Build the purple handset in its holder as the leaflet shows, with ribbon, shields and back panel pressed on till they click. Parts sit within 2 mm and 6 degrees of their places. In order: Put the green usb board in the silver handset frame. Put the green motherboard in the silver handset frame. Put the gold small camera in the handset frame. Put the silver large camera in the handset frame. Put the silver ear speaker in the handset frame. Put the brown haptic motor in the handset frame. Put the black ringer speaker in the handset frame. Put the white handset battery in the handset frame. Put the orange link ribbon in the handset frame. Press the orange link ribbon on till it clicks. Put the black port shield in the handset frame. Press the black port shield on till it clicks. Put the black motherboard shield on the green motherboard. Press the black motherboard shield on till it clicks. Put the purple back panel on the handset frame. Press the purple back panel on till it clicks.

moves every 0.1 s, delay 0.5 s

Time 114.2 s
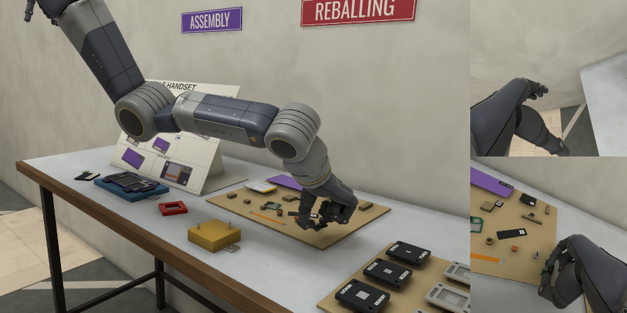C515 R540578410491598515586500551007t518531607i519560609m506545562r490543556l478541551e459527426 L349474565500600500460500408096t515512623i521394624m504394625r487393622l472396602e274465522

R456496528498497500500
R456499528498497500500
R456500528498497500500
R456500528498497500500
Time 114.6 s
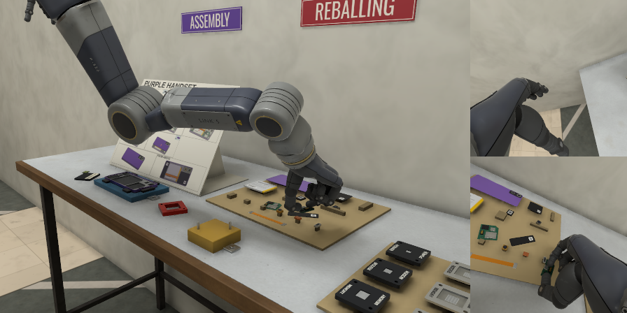C515 R534572414491599513585500553007t518531607i519560609m506545562r490543556l478541551e454529431 L349474565500600500460500408096t515512623i521394624m504394625r487393622l472396602e274465521

R456500528498497499500
R456500528498497499500
R456500528498497500500
R456500528498497500500
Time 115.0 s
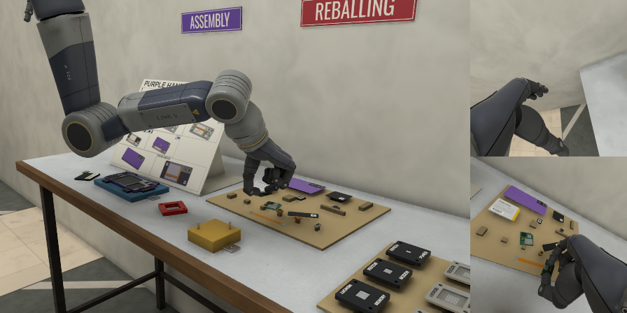C515 R513569428492599508582502557007t518531607i519560609m506545562r490543556l478541551e431537431 L349474565500600500460500408096t515512623i521394624m504394625r487393622l472396602e274465521

R457500528498497500500
R457500528498497500500
R457500528498497500500
R457500527498497499500
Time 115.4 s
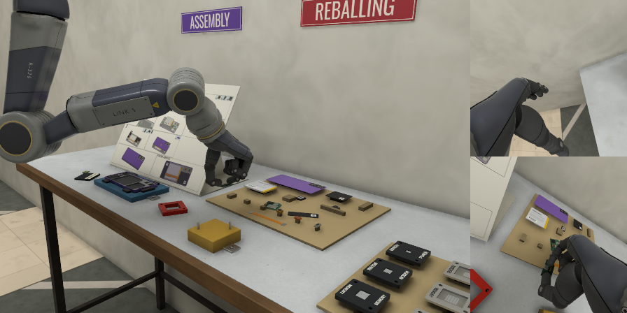C515 R494569441493600503580504560007t518531607i519560609m506545562r490543556l478541551e407537417 L348474565500600500460500408096t515512623i521394624m504394625r487393622l472396602e274465522

R457500527498497499500
R456500527498498500500
R456500528498498500500
R457500528498497499500
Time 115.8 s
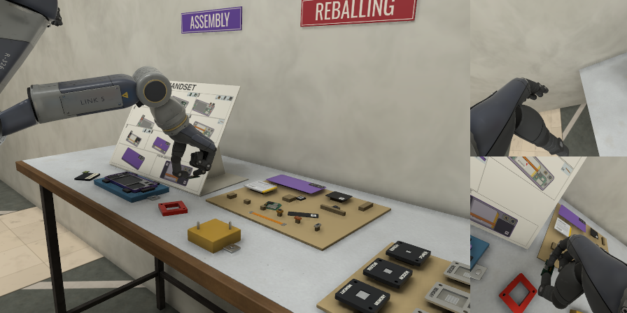C515 R474568453493600499577506563007t518531607i519560609m506545562r490543556l478541551e393531401 L348474565500600500460500408096t515512623i521394624m504394625r487393622l472396602e274465522

R457500528497497499500
R457501528497497500500
R457501528498497500500
R458504527498497499500
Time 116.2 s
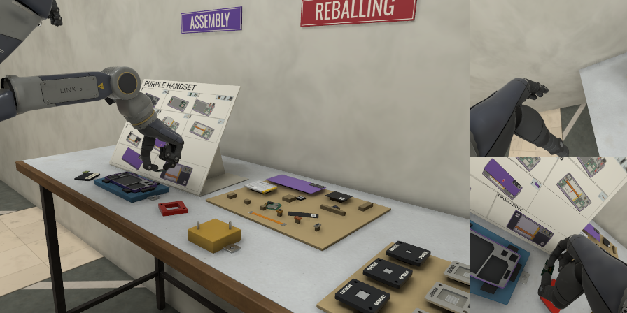C515 R455568466495600495575507566007t518531607i519560609m506545562r490543556l478541551e388525392 L348474565500600500460500408096t515512623i521394624m504394625r487393622l472396602e274465522

R461510525498497499500
R469516519498498500500
R479520513499498500500
R489517507
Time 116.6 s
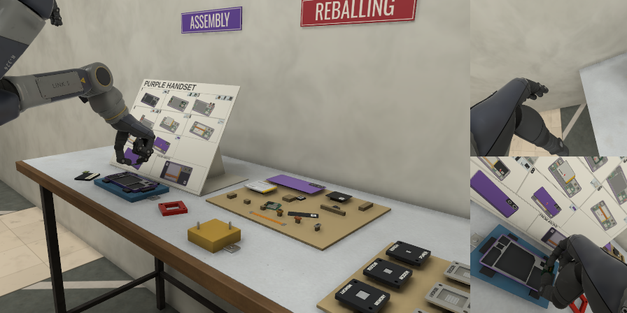C515 R436569478497600491572509569007t518531607i519560609m506545562r490543556l478541551e392526391 L348474565500600500460500408096t515512623i521394624m504394625r487393622l472396602e274465522

R496510502
R499504499
hold
hold
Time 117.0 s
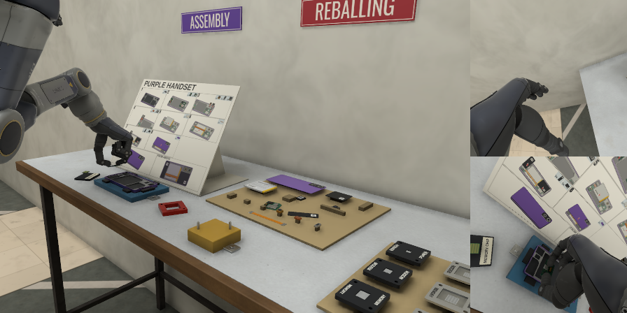C515 R421574488499599487569510571007t518531607i519560609m506545562r490543556l478541551e400532397 L348474566500600500460500408096t515512623i521394624m504394625r487393622l472396602e274465522

hold
R501500499
hold
R502500498t499505497l500501500
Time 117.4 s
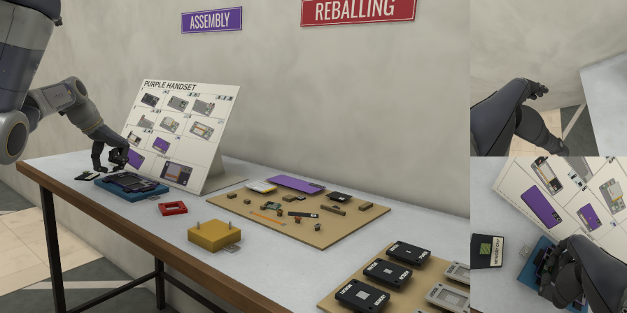C515 R419578490499599488569510572007t518531607i519560609m506545562r490543556l478541551e402532398 L348474565500600500460500408096t515512623i521394624m504394625r487393622l472396602e274465522

R502500498
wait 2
R500504500501501502500
R500508501503502503500
R501507501503502502500
R501505500
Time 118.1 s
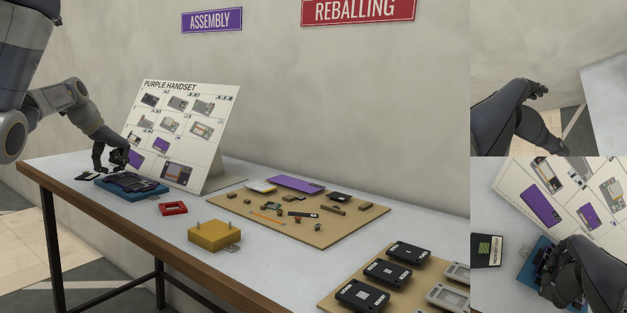C515 R419578490499599488569510572007t518531607i519560609m506545562r490543556l478542551e401532398 L348474565500600500460500408096t515512623i521394624m504394625r487393622l472396602e274465522

R500503499
R500501499
R500500501
R500500503
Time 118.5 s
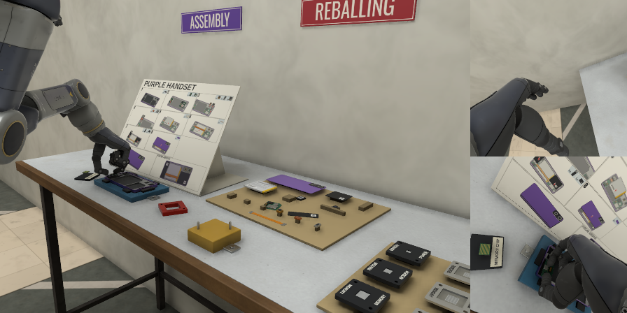C515 R419580490496599489570510571007t517531607i519560609m506545562r490543556l478542551e401532397 L348474565500600500460500408096t515512623i521394624m504394625r487393622l472396602e274465522

hold
hold
R501500500501500500500
R501500500502499499500
